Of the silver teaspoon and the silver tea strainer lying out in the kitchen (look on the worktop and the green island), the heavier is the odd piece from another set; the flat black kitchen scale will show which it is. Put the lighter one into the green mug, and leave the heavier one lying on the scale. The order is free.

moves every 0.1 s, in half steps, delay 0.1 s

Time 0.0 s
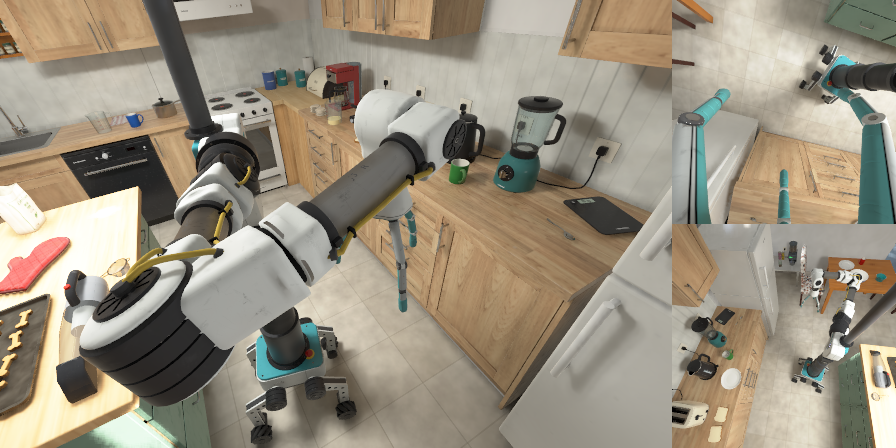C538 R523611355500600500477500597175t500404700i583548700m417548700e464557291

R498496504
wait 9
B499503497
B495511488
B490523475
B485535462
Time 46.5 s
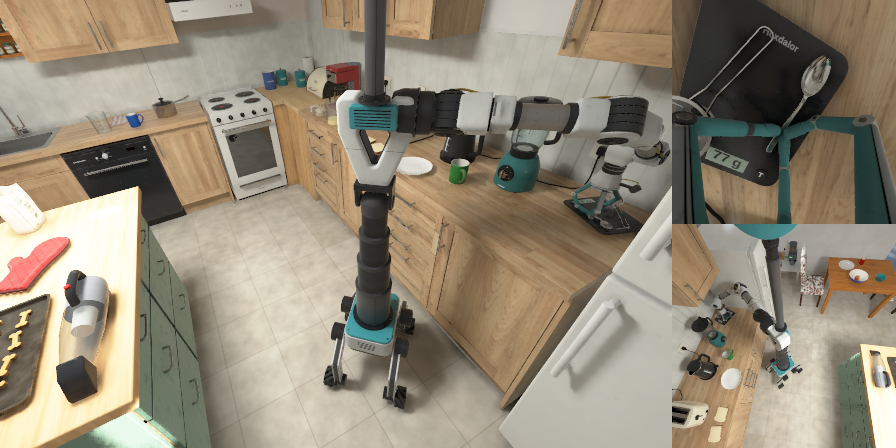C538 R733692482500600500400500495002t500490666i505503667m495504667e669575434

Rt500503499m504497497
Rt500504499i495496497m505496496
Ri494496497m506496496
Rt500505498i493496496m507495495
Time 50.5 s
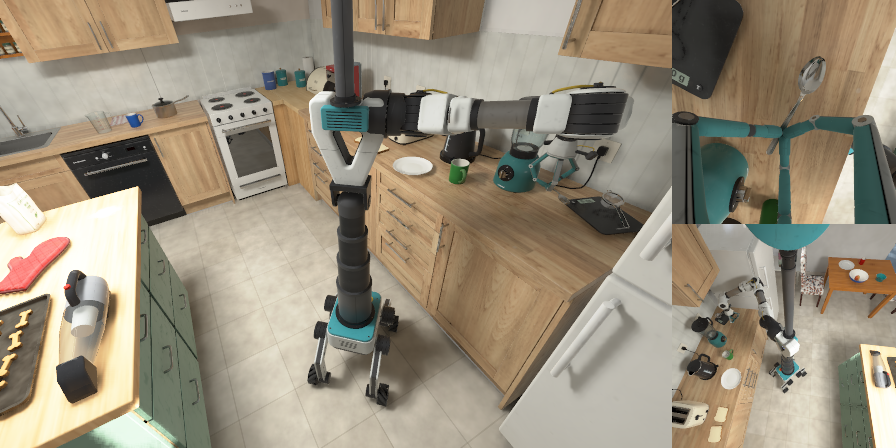C538 R675658485500600500401500489001t500491665i504503667m496504667e621560415

B491566510
B491562509
B492557508
B493549508
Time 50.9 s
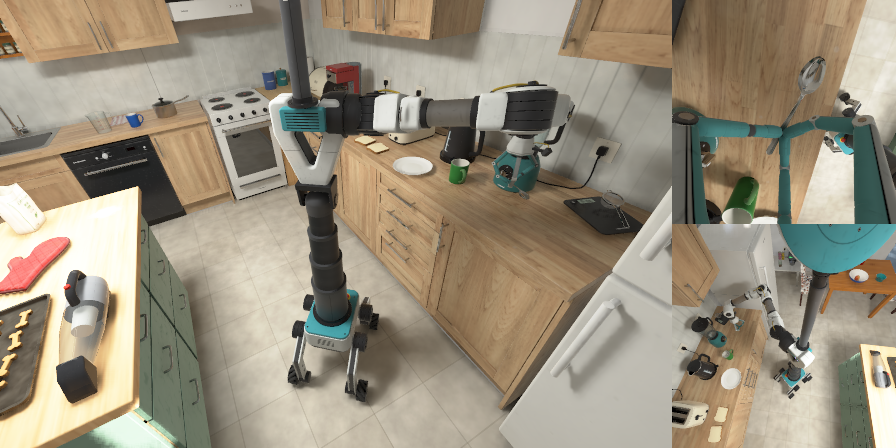C538 R648658493500600500401500486001t500491665i504503667m496504667e597561422

B495540506
B496528504
B498515502
hold
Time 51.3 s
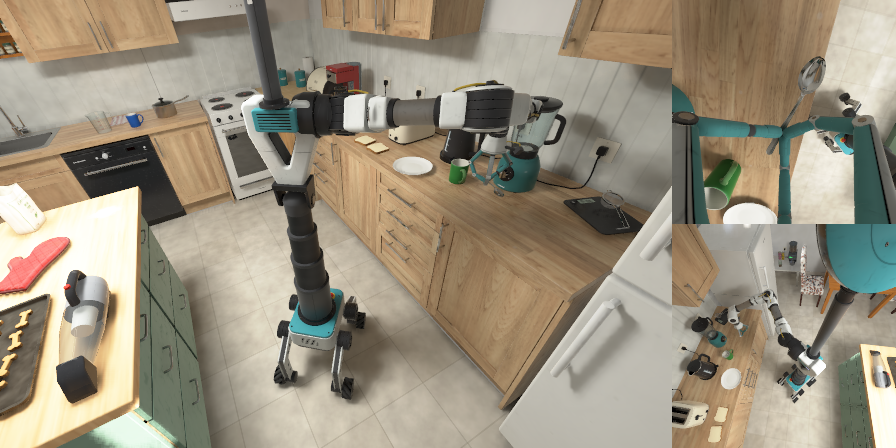C538 R632658497500600500401500485001t500491665i504503667m496504667e585561426

hold
hold
hold
hold
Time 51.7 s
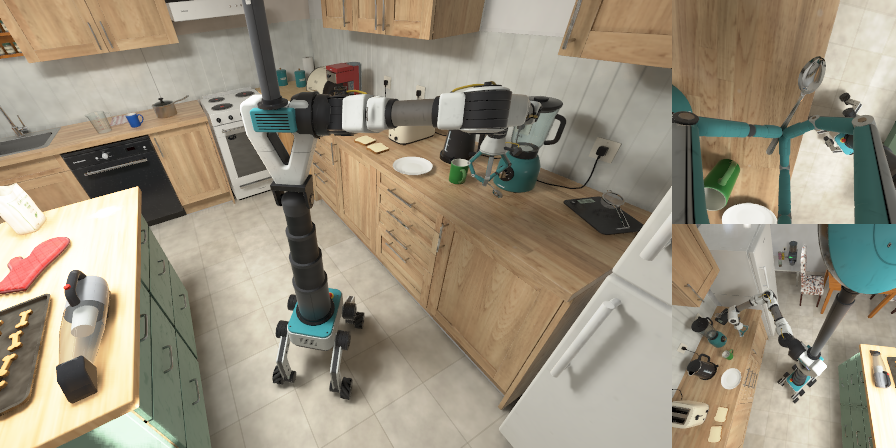C538 R635660497499600500401499485001t500491665i504503667m496504667e586561426

hold
R494488519506502501500 B500500500
R499486538512504505500
R506480568521508510500
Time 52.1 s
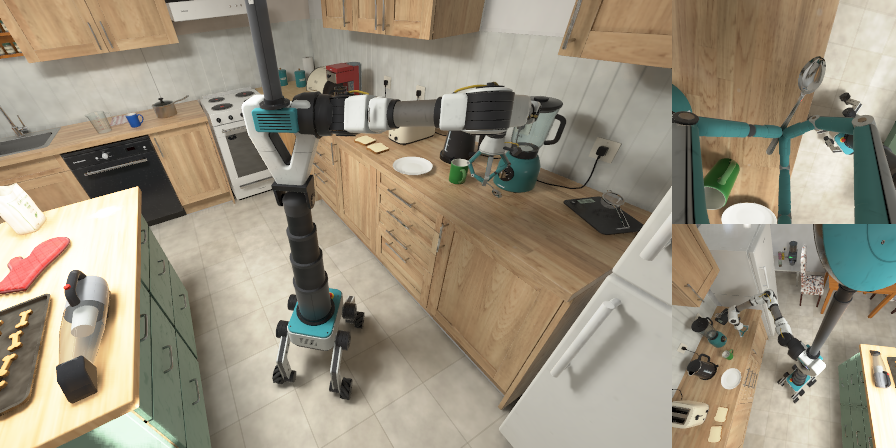C538 R633658498499600501401500485001t500491665i504503667m496504667e586561426

R510474591529512514500
R510468612536514517500
R509464624540514519500e528538540
R509464630542516518500e530544546
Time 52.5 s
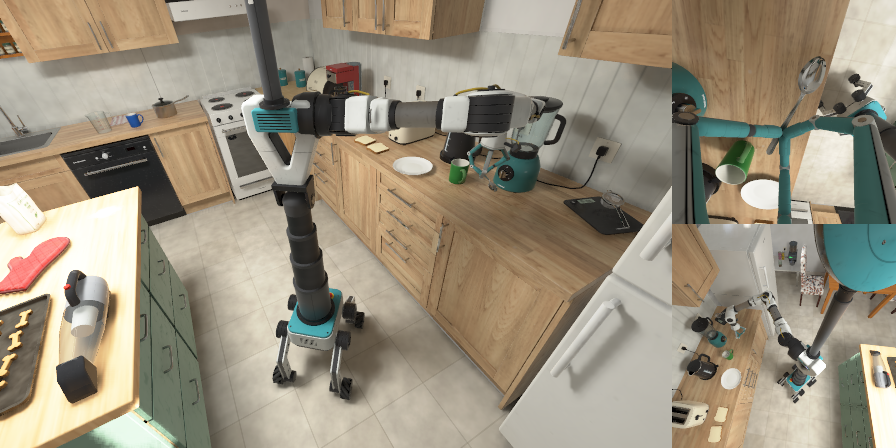C538 R635655513493598516401494490001t500491665i504503667m496504667e589565430

R510466634544516518500
R510470636544516518500
R508474636546516516500
R508480636546516516500
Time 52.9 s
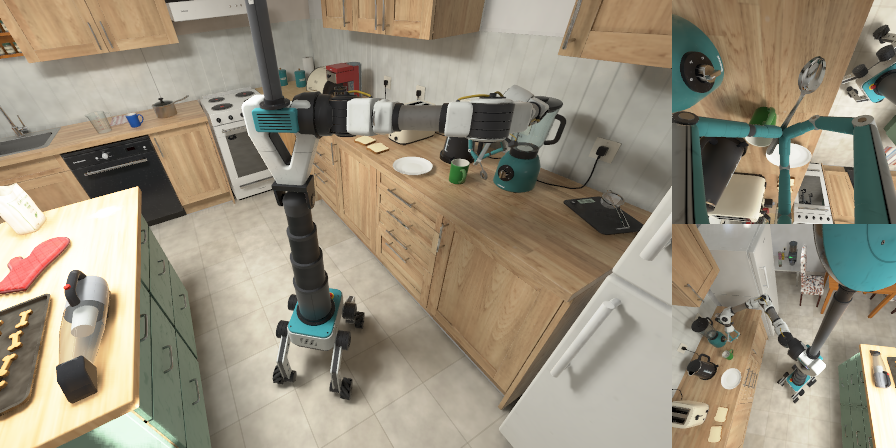C538 R636650535485591539401485496001t500491665i504503667m496504667e593571437

R508484636546518516500
R508488636548518516500
R508492636547518514500
R505496628545516512500
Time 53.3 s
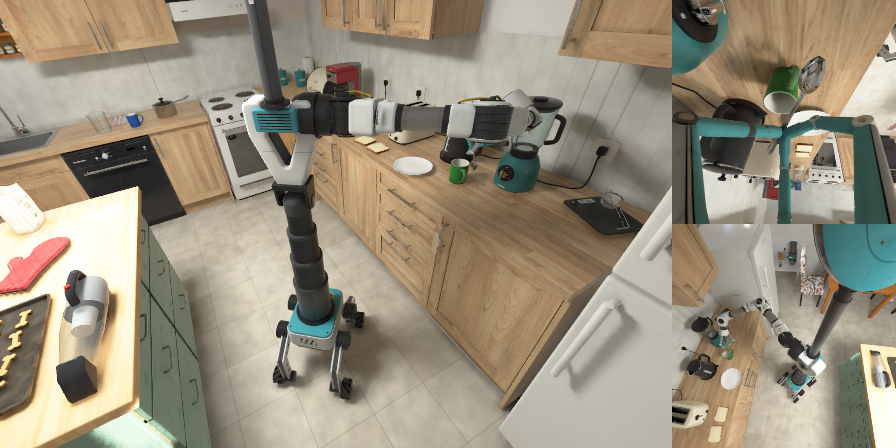C538 R638647559481577561403477500001t500491665i504503667m496504667e597575445

R504498614539514511500
R504500590531512507500
R502500566523510506500
R499500538514508503500
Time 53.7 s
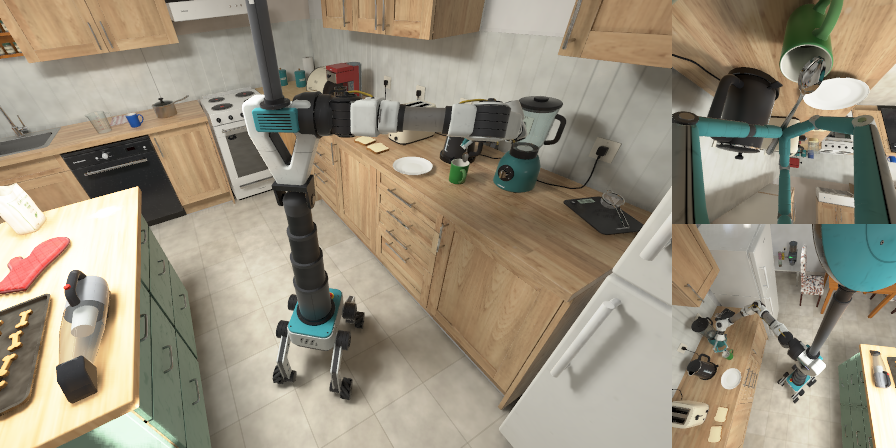C538 R639646577482562577404471501001t500491665i504503667m496504667e599578452

R498498518508504501500
R496496504
hold
hold
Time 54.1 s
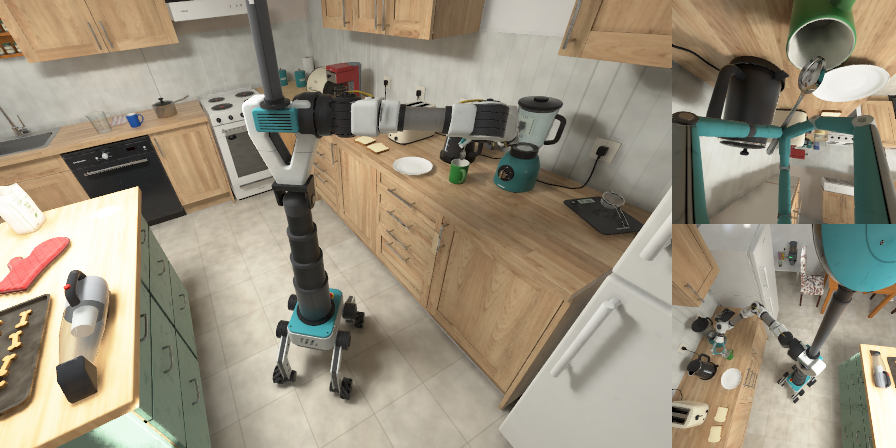C538 R639646581483558580405469502001t500491665i504503667m496504667e599578453

hold
hold
hold
R496494496
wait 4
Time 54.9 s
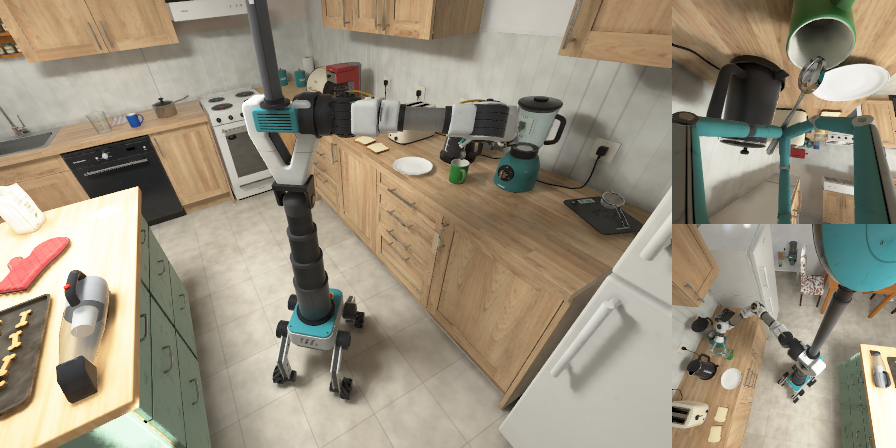C538 R639646581483558580405470502001t500491665i504503667m496504667e599578452

R494514497
R493532493
R491552491
R491560489502500500500
R491566489
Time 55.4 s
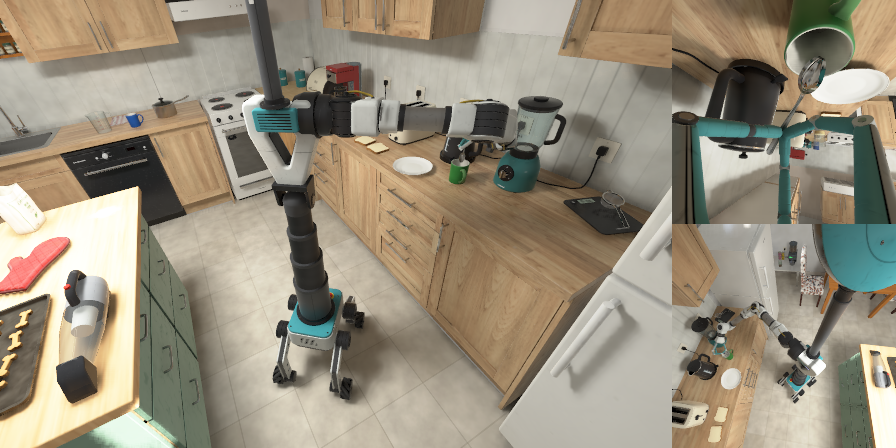C538 R639651580483558580405470502001t500491665i504503667m496504667e599578453

R491566489
R491558489
R491548491
R494530495
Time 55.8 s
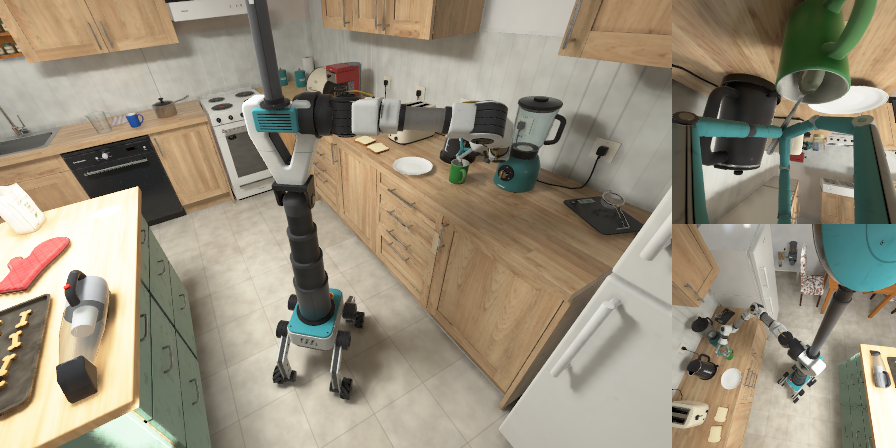C538 R638661579483557580405469502001t500491665i504503667m496504667e600579455

hold
R496504496
hold
hold
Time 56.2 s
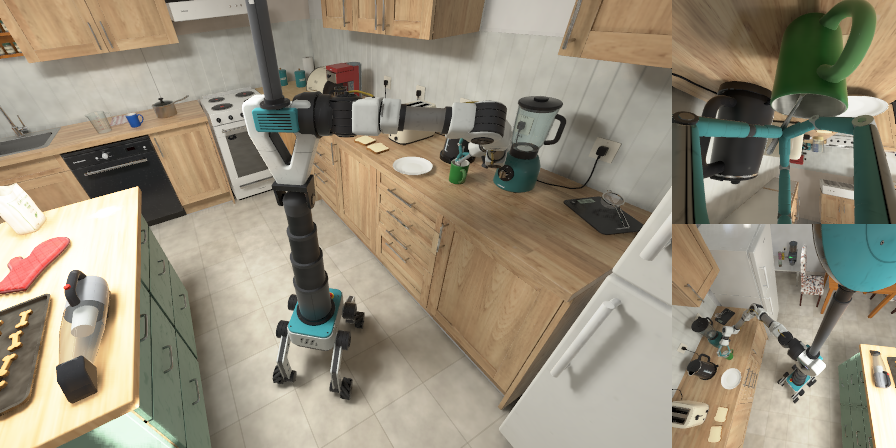C538 R638665579483557580405470502001t500491665i504503667m496504667e600580456

R498496498
Ri489493493
Rt500505497i494496495m506495495
Rt500499500i502500498m498500498
Rt500495502i508504500m492503500
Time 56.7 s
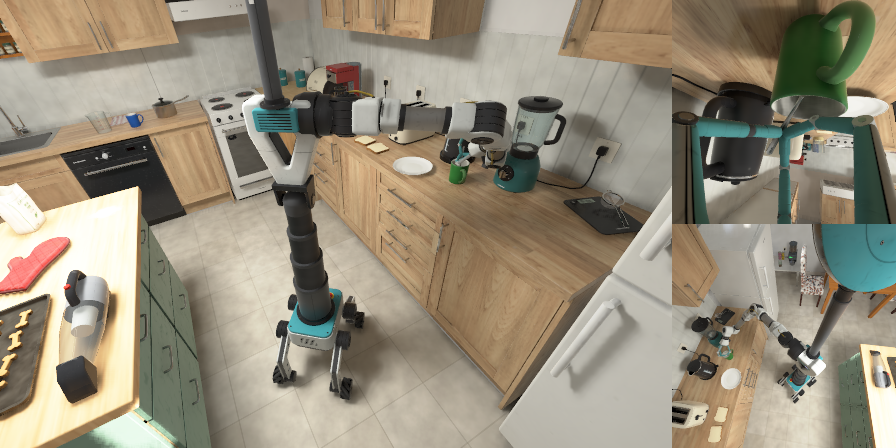C538 R638665579483557580405470502001t500490665i504503666m495504666e600580456

Rt500494503i509504501m491504501
Ri507504502m493504502
R496494496i502501501m498502501
R497482486
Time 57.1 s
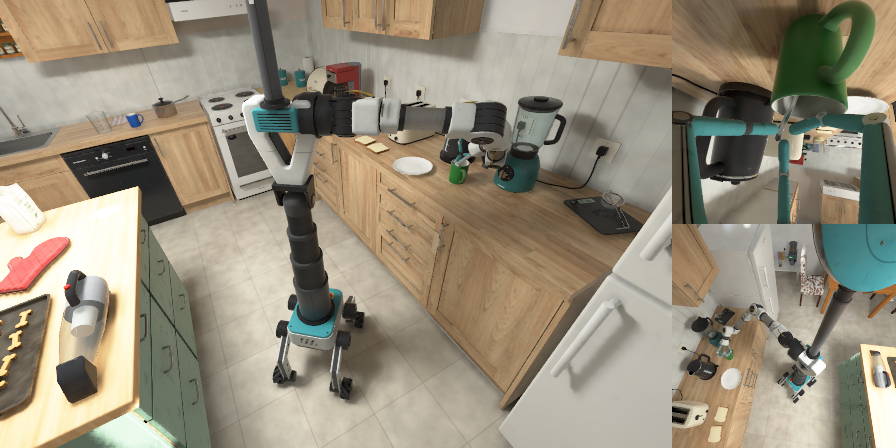C538 R638665579483557580405470502018t500485668i513507667m487508668e600580456

R498466474t500497500i502502500m498501500
R494444452t500492500i507504500m493504500e486494451
R488426435t500487500i512507500m488506500e482490429
R477416416e472486408
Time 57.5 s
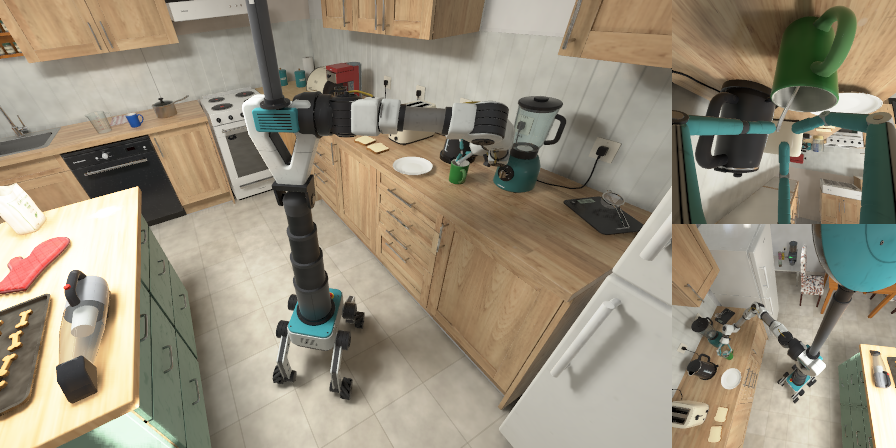C538 R638658573484557580405470502034t500476668i520511668m480512668e598578449

R464414405m495503500
R458420405
R456428413
R464444431
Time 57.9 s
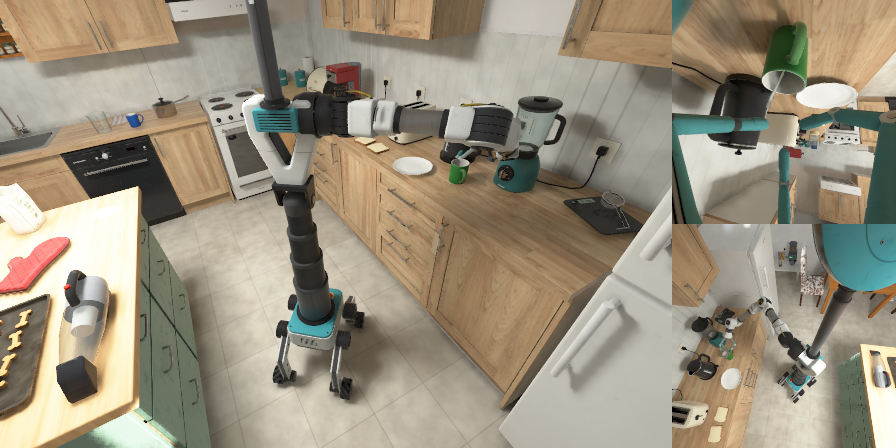C538 R632646559484557580405470503045t500471668i525515668m475515668e591574432

R474458450
R483474469
hold
hold
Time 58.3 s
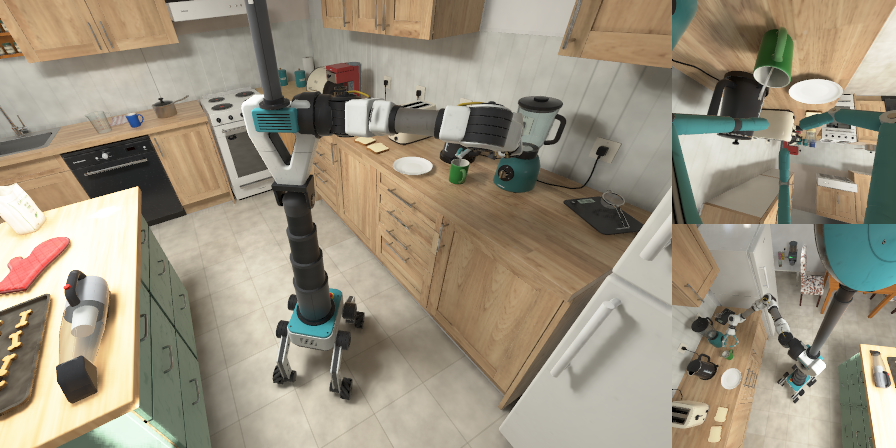C538 R629641552484557580405470502045t500471668i525515668m475515668e587571426

hold
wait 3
R496498502
R498500502
hold
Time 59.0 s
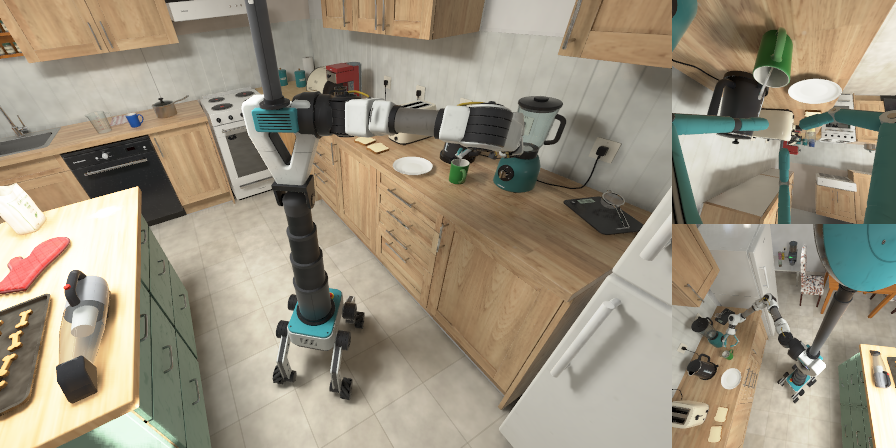C538 R629641552483557580405470502045t500471668i525515668m475515668e587571426

hold
hold
hold
hold
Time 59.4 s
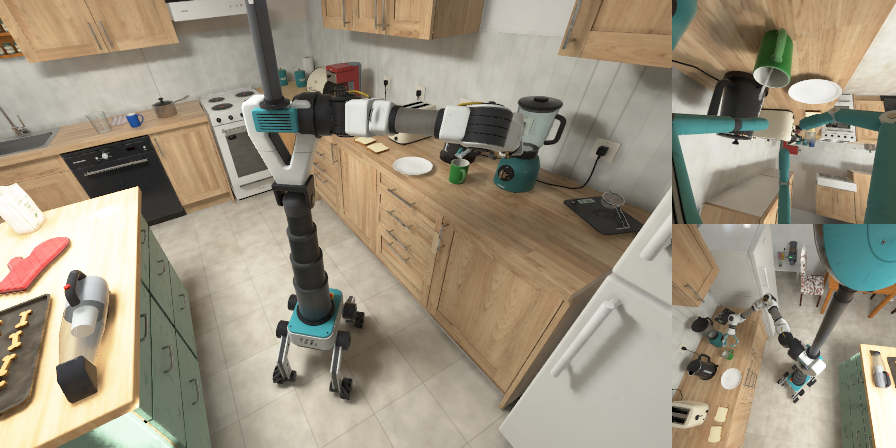C538 R629641552483557580405470502045t500471668i525515668m475515668e587571426

hold
hold
hold
hold
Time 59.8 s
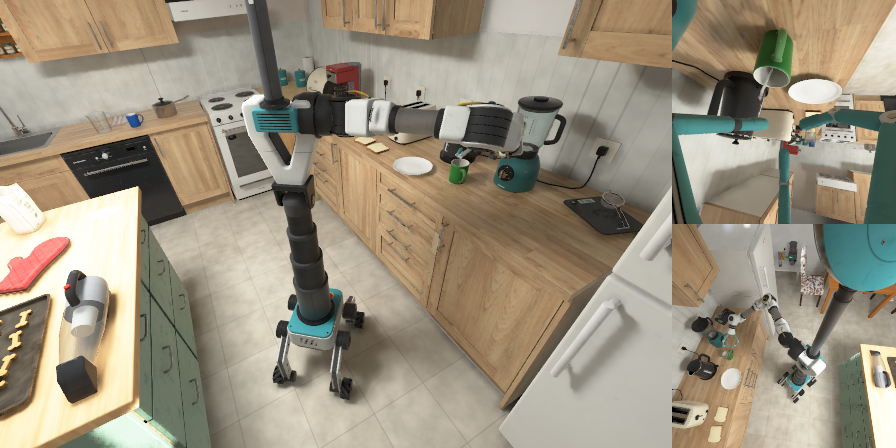C538 R629641552483557580405470502045t500471668i525515668m475515668e587571426

done
